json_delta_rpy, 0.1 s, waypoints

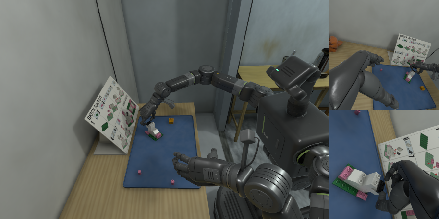R 672 -284 76, 15 -19 -97, 79 62 0, 16, tips 17 25 107, 18 67 108, 7 45 63, -10 43 56, -22 42 51. L 501 166 336, 0 -84 -54, -100 -3 4, 96, tips 15 12 123, 21 -106 124, 4 -106 125, -13 -107 122, -28 -104 102. Camera 597 504 789, -3 -78 -62, -99 8 -6

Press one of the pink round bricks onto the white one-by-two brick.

{"right": {"position": {"x": -0.7, "y": -0.4, "z": 19.8}, "rotation": {"roll": 0.3, "pitch": -0.2, "yaw": 0.1}, "grip": 0.19, "thumb": {"thumb_x": -0.1, "thumb_y": -2.5, "thumb_z": 0.0}, "index": {"index_x": -0.7, "index_y": 3.5, "index_z": 0.0}, "middle": {"middle_x": 0.0, "middle_y": -2.1, "middle_z": 8.3}, "ring": {"ring_x": 0.1, "ring_y": -2.7, "ring_z": 6.6}, "little": {"little_x": 0.9, "little_y": -2.0, "little_z": 5.7}}, "left": {"position": {"x": -0.1, "y": -0.1, "z": 0.0}, "rotation": {"roll": 0.0, "pitch": -0.1, "yaw": 0.0}}}
